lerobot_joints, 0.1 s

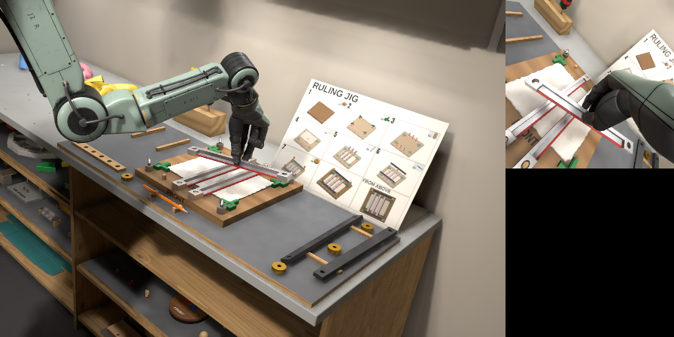R joints 27 15 96 20 -87 -39, 590 -175 873, -10 -3 -99, 96 25 -11, 4, tips 20 43 148, 30 67 149, 9 66 149, -14 52 67. Torso joints 697. Base. Camera -349 -937 1406, 72 55 -42, 64 -75 12
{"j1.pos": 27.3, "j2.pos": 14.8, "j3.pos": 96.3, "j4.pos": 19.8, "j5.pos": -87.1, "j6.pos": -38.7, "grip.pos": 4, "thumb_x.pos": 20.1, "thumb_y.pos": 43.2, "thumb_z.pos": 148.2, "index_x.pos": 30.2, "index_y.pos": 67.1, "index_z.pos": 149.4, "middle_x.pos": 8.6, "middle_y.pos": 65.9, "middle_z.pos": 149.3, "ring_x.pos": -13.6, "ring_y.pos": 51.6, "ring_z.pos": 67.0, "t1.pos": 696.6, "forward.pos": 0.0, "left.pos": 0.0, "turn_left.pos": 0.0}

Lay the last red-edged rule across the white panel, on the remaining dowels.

{"j1.pos": 26.3, "j2.pos": 16.0, "j3.pos": 93.9, "j4.pos": 24.6, "j5.pos": -90.4, "j6.pos": -48.8, "grip.pos": 0, "thumb_x.pos": 21.6, "thumb_y.pos": 59.0, "thumb_z.pos": 143.0, "index_x.pos": 29.2, "index_y.pos": 59.1, "index_z.pos": 146.4, "middle_x.pos": 7.7, "middle_y.pos": 57.7, "middle_z.pos": 145.5, "ring_x.pos": -13.6, "ring_y.pos": 51.6, "ring_z.pos": 66.9, "t1.pos": 696.6, "forward.pos": 0.2, "left.pos": 0.0, "turn_left.pos": 0.0}
